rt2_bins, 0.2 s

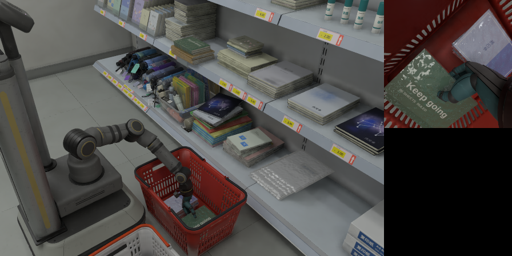R 434 -263 80, 1 -81 -58, 0 58 -81, 24, tips 13 21 104, 18 58 105, 4 58 105. Base. Camera -277 -1179 1378, 51 66 -56, 79 -61 0

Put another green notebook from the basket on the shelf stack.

0 128 128 134 120 127 128 194 128 130 128 128 128 128 128 126 128 128 128 128
